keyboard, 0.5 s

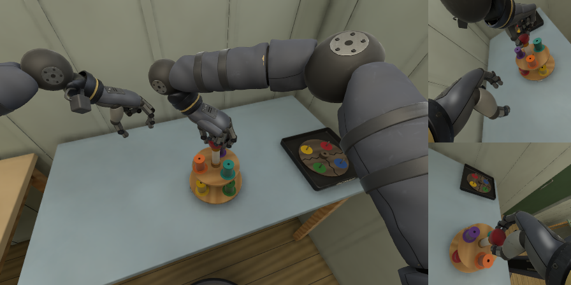R 6 401 366, 0 100 0, 98 0 -19, 37, tips 15 20 124, 24 72 126, 6 72 125, -10 42 56, -22 42 51. L -214 367 386, 0 100 0, -79 0 -61, 54, tips 15 -12 124, 24 -81 126, 6 -81 126, -10 -40 66, -22 -39 60. Base. Head 0 48. Camera 629, 0 74 67, 100 0 0

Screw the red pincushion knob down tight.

R> d1 q5 z5 thumb -2 -24 5 index 1 14 2 middle -1 12 3 ring 0 -1 0 L> x1
